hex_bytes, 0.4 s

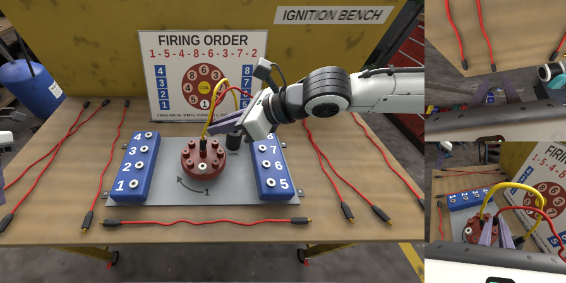R 8 332 327, -66 66 36, 48 1 87, 16. L -533 406 156, -2 77 -64, 100 0 -4, 38. Base. Head 0 50. Camera 489, 0 77 64, 100 0 0

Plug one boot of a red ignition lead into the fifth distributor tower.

844800984800800800FFF800800800800800800B42800800800800800
